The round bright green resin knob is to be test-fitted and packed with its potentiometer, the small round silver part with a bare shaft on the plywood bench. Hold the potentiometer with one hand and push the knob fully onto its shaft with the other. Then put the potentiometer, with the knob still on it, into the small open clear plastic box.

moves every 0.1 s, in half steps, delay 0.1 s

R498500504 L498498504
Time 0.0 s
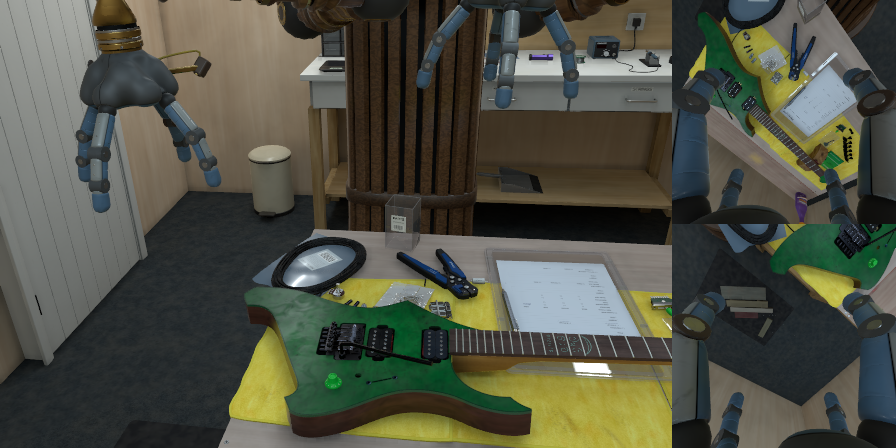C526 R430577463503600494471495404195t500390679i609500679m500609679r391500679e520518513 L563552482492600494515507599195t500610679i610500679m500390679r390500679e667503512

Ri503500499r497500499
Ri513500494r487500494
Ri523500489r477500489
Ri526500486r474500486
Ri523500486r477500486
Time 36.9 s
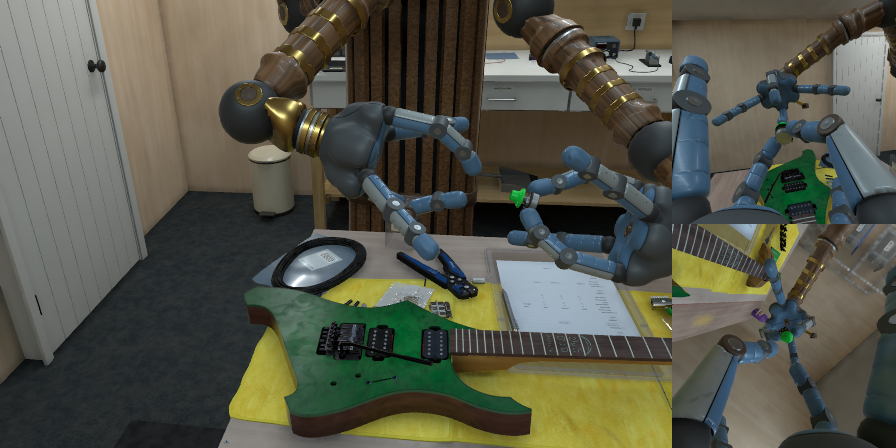C526 R538569427593529477523406476029t500476678i646500657m500525679r354500657e529504521 L564575422407477528536436568017t500517677i628500672m500481678r372500672e645590506

R389486526500508513500 L502494514
R392488545501514522500e494482504 L507490527496502498500
R397488557501516527500e510480511 L508492550489506495500t500489494m501515492
R399490562502518529500e512482512 L503496572481512494500
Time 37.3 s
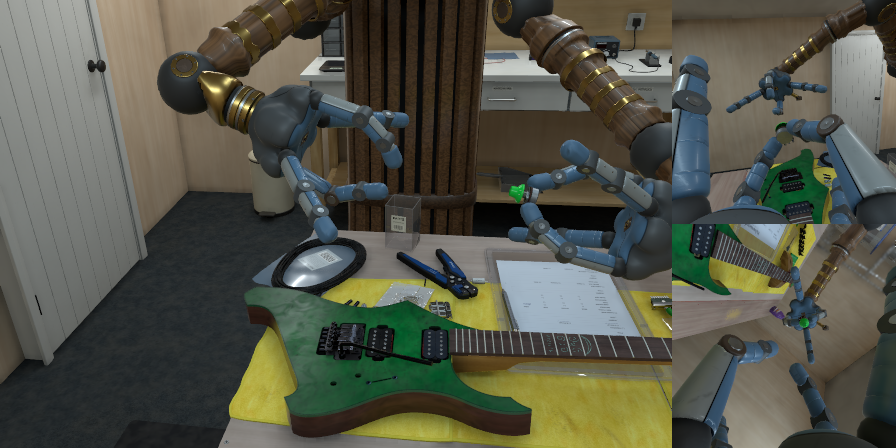C526 R513567432587540469532409473029t500476678i646500657m500525679r354500657e523500520 L565574425407479530536437569017t500519679i628500672m499482678r372500672e647592508

R398492561504518530500 L490506585472520489500
R396494560504518530500 L476514592465526484500e515486500
R391494560501518531500 L470518596464528483500
R390494562501518531500 L471520597462528483500
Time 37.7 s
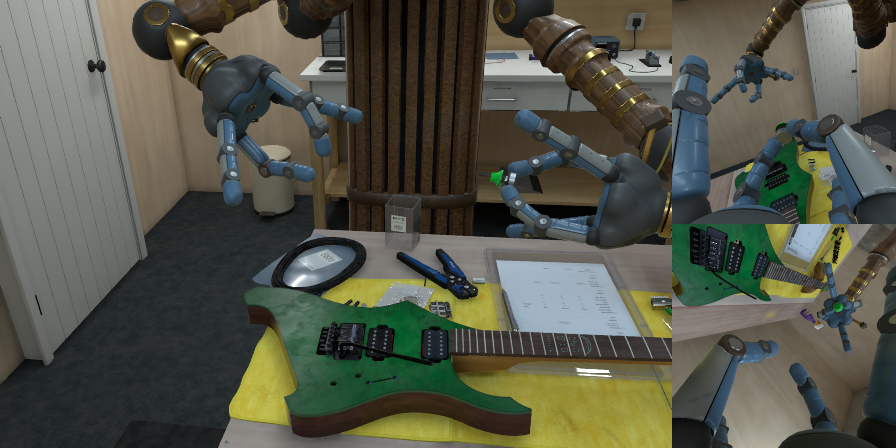C526 R487566447568560457549420465029t500476678i646500657m500525679r354500657e527493524 L561578447412498548543452576017t500518678i628500672m499482678r372500672e655593513

R392492563503518532500 L470520600460528482500
R392492563503520532500e508512497 L471518603460528482500
R395494562503520532500 L471518601461528484500
R397496558504518530500 L471518599462528483500e509484495
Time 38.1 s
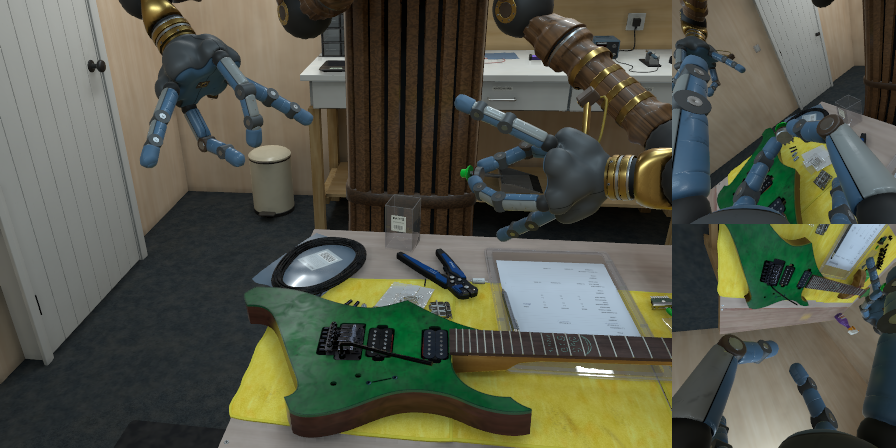C526 R462565460545574449560433456029t500476678i646500657m500525679r354500657e529494525 L556583470425525561553469579017t500518678i628500672m499482678r372500672e658592515

R399496557502518529500 L470520600462530483500e509478491
R405496554503518528500 L469520602460530482500
R428496542503514521500 L469518602460528482500
R453498527502508514500 L469518602462528483500
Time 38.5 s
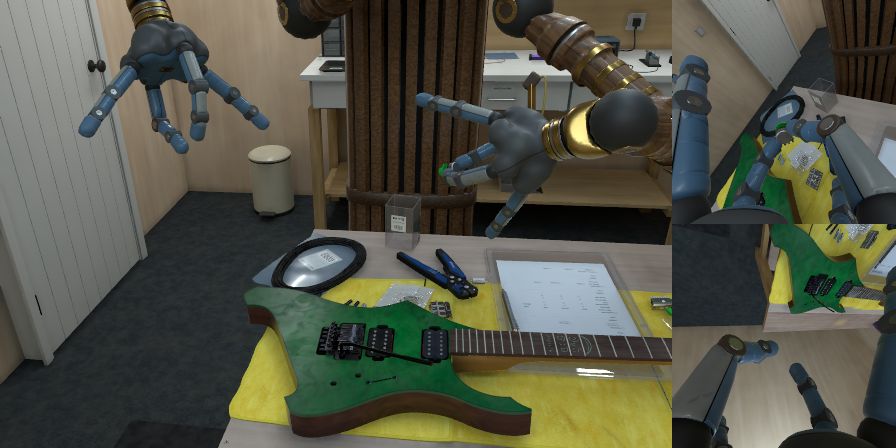C526 R444564470526581447565445448029t500476679i646500657m500525679r354500657e528496524 L551589489441549564565482574017t500518678i628500672m499482678r372500672e660590515

R476500513500504509500 L470518600464528483500
L470520600463526485500
L470520605461528484500e483464470
L469520607462528483500
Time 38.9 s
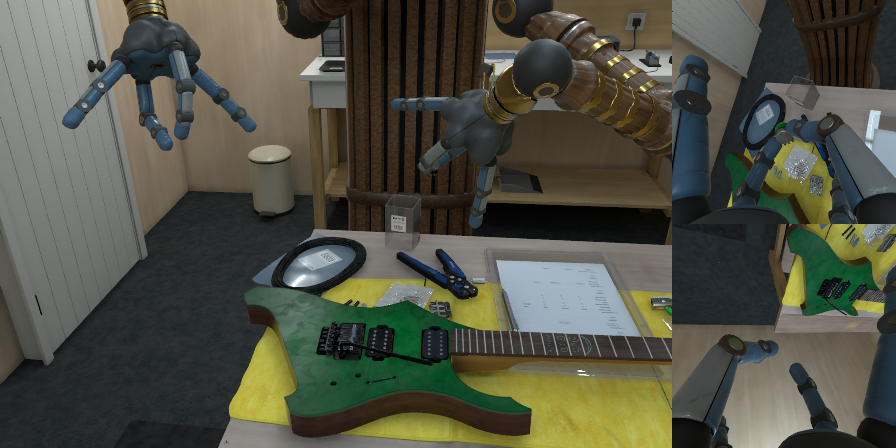C526 R440564472520582446567448446029t500476679i646500657m500525679r354500657e528497523 L545594511460573556577494563017t500518678i628500672m499482678r372500672e660585512

L468518604462526483500
L470520600463526485500
R498498504 L474524591468524488500
L479530576475520488500
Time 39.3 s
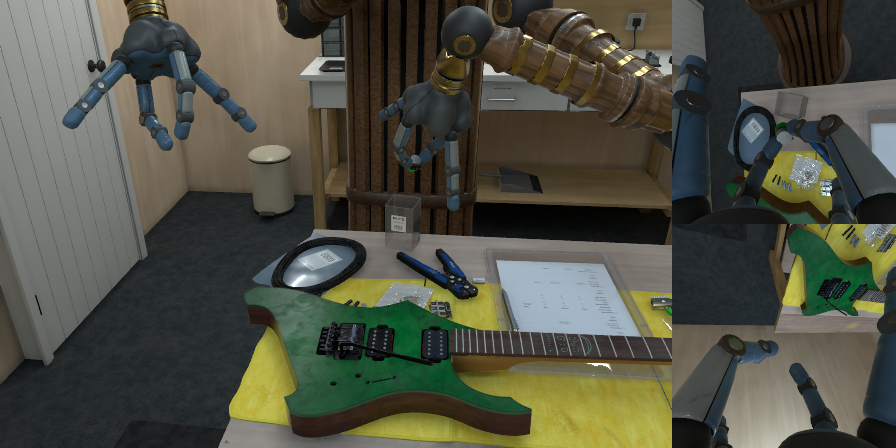C526 R439564472520582446567449446029t500476679i646500657m500525679r354500657e528497523 L539600532480591537588500547017t500518678i628500672m499482678r372500672e651575502

L486542551484512493500
L492548527493506497500
L498538510498502499500t500488493m502514492
L501522503
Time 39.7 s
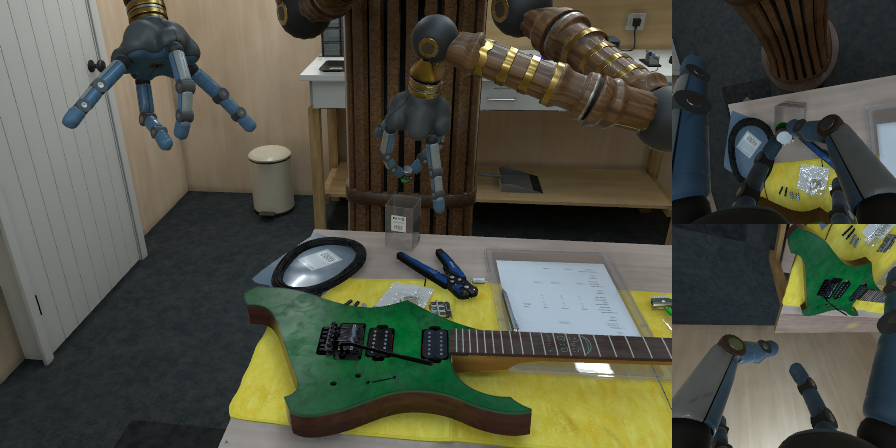C526 R439564472520582446567449446029t500476679i646500657m500525679r354500657e528497523 L537610541488595529592499540017t500518678i628500672m500482678r372500672e641573497

L501510503
hold
hold
hold
hold
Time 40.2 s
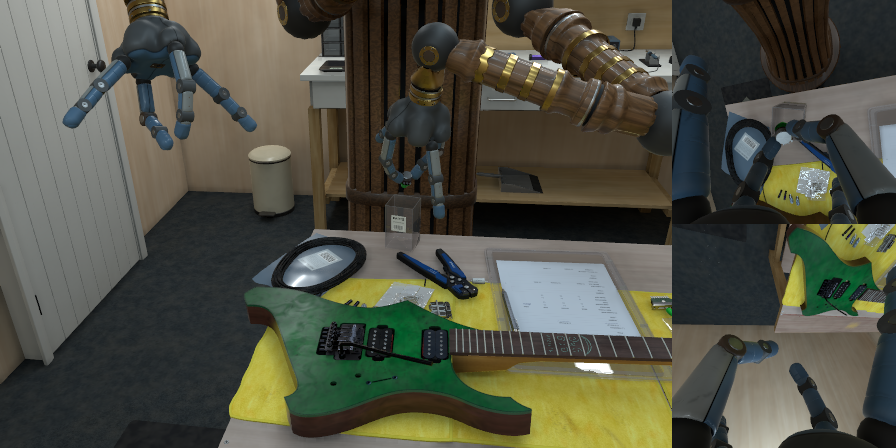C526 R440564472520582446567449446029t500476679i646500657m500525679r354500657e528497523 L537612541488595529592500540017t500518678i628500672m500481678r372500672e642575498

L499500502
R499500502 L500500500
L500500500
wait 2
L496506505
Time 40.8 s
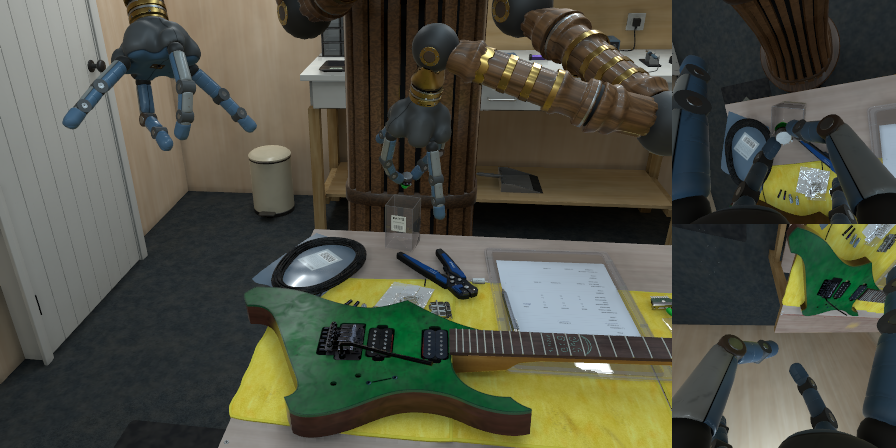C526 R440564472520582446567449446029t500476679i646500657m500525679r354500657e528497523 L537612540488595529592500540017t500518678i628500672m501481678r372500672e642575498

L490514507498502499500
L488524508497504501500
L489534506
L493538506
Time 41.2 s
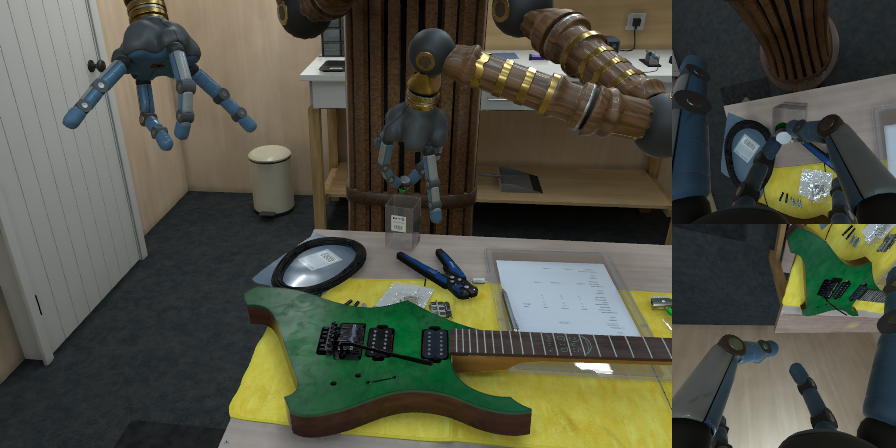C526 R439564472520582446567449446029t500476679i646500657m500525679r354500657e528497523 L535616541488595528592500538017t500518678i628500672m501481678r372500672e640578499

L498536504500500500500
L501530503t500489494m500515492
L501524503
L499518502
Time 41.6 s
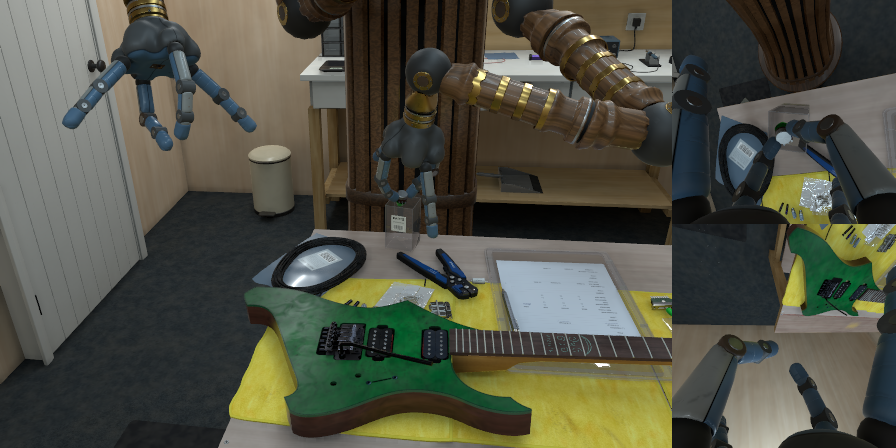C526 R439564472520582446567449446029t500476679i646500657m500525679r354500657e528497523 L535623542488595528592500538017t500518678i628500672m500481678r372500672e641581500

L499510502e501514507
L499504502e500510504
hold
hold
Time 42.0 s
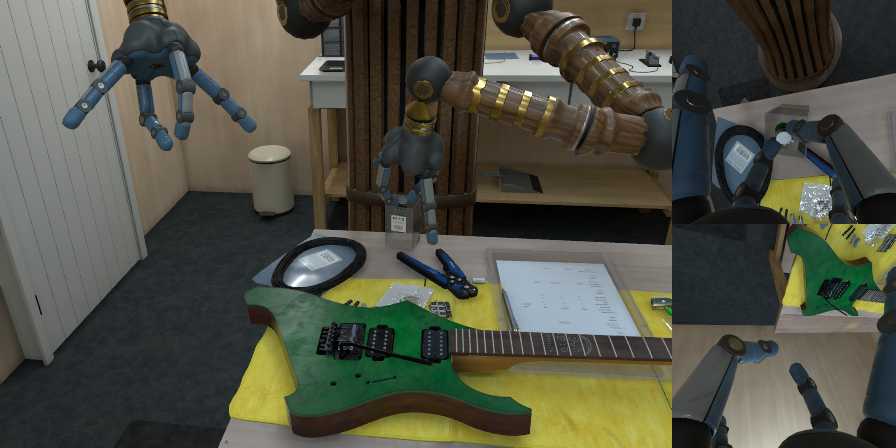C526 R439564472520582446567449446029t500476679i646500657m500525679r354500657e528497523 L535626541488595528592500538017t500518678i628500672m500481678r372500672e642583501

Lt500492495m501512494
Lt500497498m500504498
Lt500501500m500499500
Lt500501500
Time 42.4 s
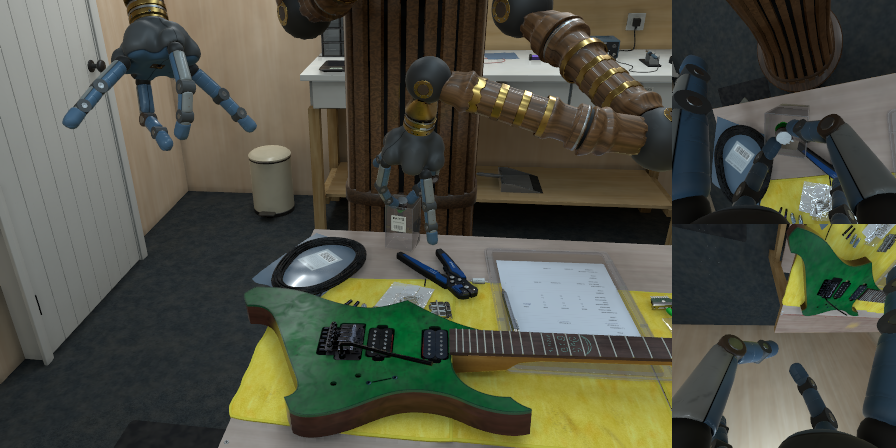C526 R439564472520582446567449446029t500476679i646500657m500525679r354500657e528497523 L535626541488595528592500538018t500518678i628500672m500481678r372500672e642583501

Lt500502500m500498500
hold
hold
L498498504
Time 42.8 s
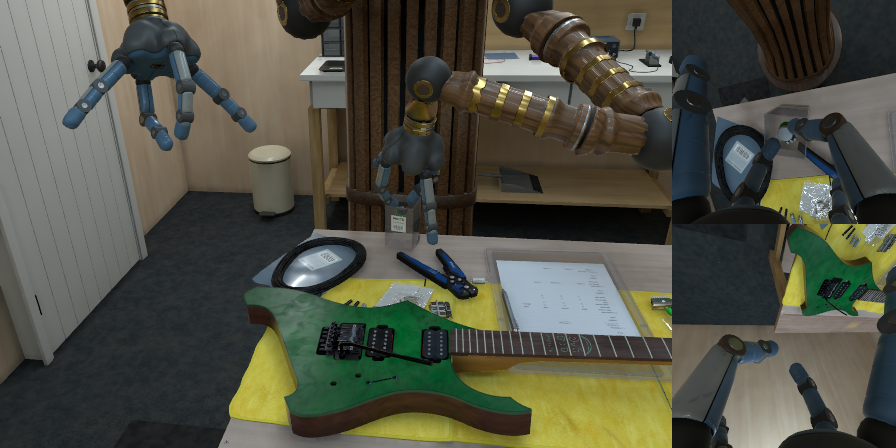C526 R439564472520582446567449446029t500476679i646500657m500525679r354500657e528497523 L535626541488595528592500538022t500521678i628500672m500479678r372500672e642583501

L498492504m500499500
L499482502t500501500i504500497r496500497
L499464502t500502500i510500493m500499500r490500493
L502448501t500502501i514500490r490500493
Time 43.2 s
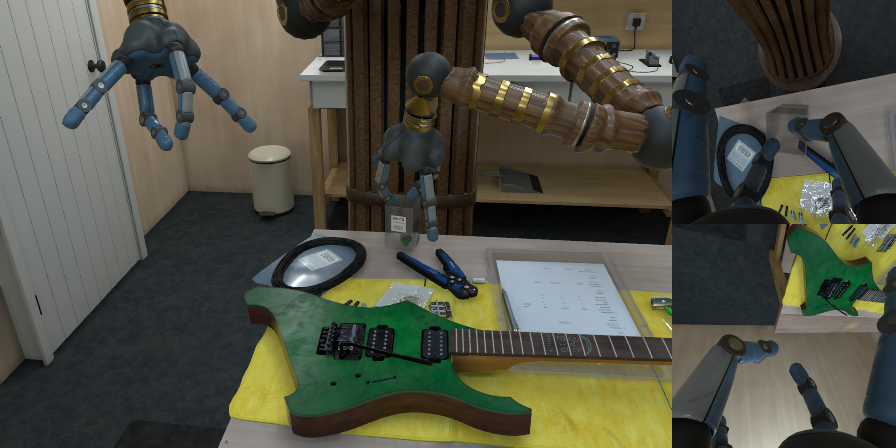C526 R439564472520582446567449446029t500476679i646500657m500525679r354500657e528497523 L535624542488595528592500538023t500521678i629500671m500478678r371500671e641582501

L506440492r489500492
L514438480i506500495m500499501r493500494
L526434463503500499500i505500496r495500495
L536432450i505500496r495500496e538466504
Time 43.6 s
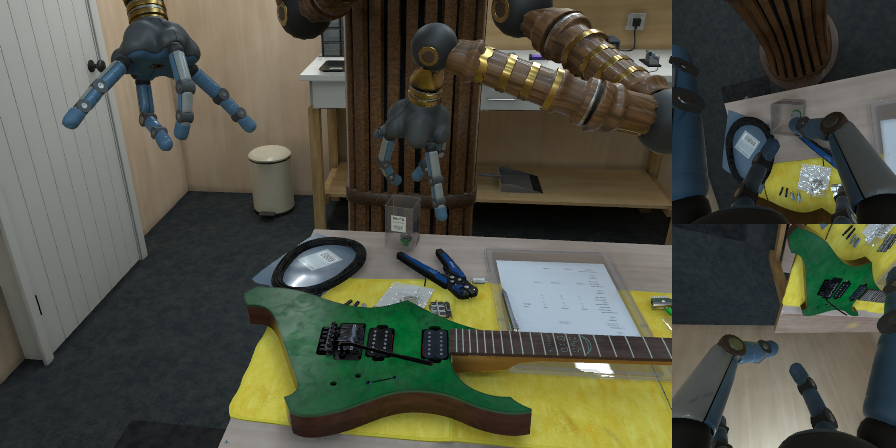C526 R439564472520582446567448446029t500476679i646500657m500525679r354500657e528497523 L538608537488595528592500538026t500523679i640500663m500477679r361500664e644572498

L539434448i505500496r492500493
L538438449i504500496r491500492
L526452461r495500496e532450502
L515470476i502500498r498500498e527440499
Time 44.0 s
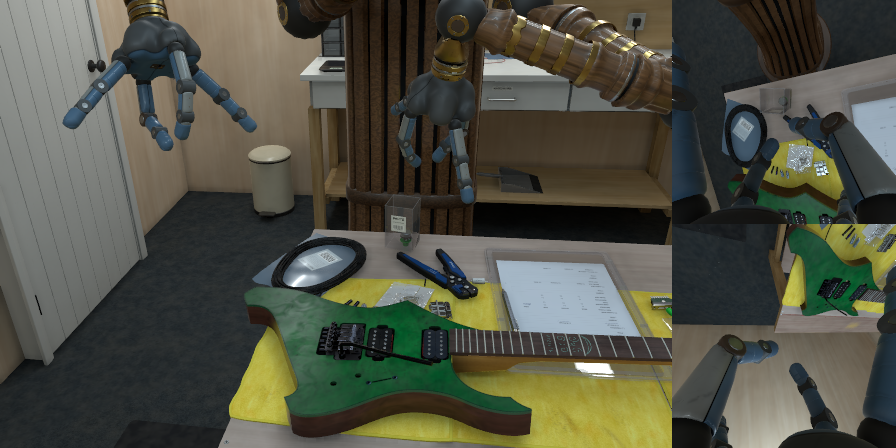C526 R440564472520582446567449446029t500476679i646500657m500525679r354500657e528497523 L546595526488595529592500538027t500523679i645500658m500477679r355500658e652563499

L507488490e520460500
L500496500
hold
hold
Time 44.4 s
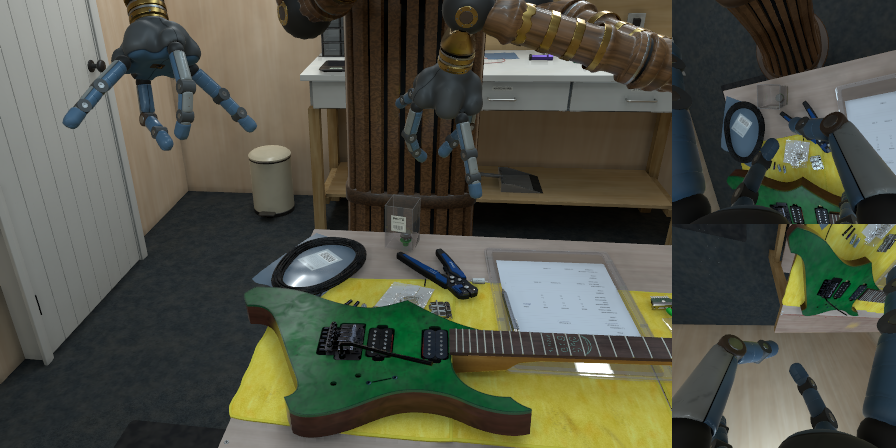C526 R440564472520582446567449446029t500476679i646500657m500525679r354500657e528497523 L547594524488595529592500538027t500523679i646500657m500477679r354500658e654557499

hold
hold
hold
hold
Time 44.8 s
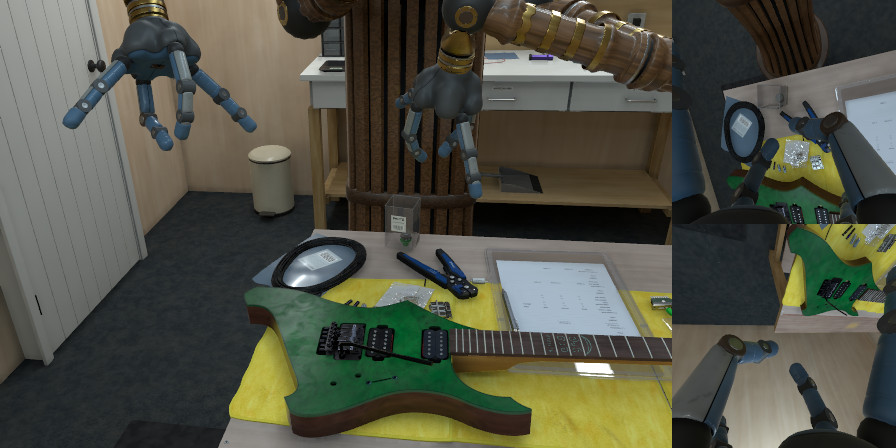C526 R440564472520582446567449446029t500476679i646500657m500525679r354500657e528497523 L547594524488595529592500538027t500523679i646500657m500477679r354500658e654557499

hold
hold
hold
hold
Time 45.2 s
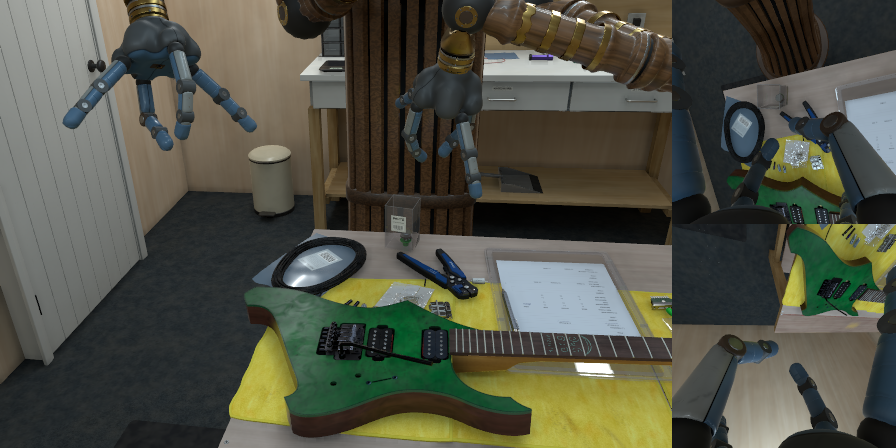C526 R440564472520582446567449446029t500476679i646500657m500525679r354500657e528497523 L547594524488595529592500538027t500523679i646500657m500477679r354500658e654557499

done
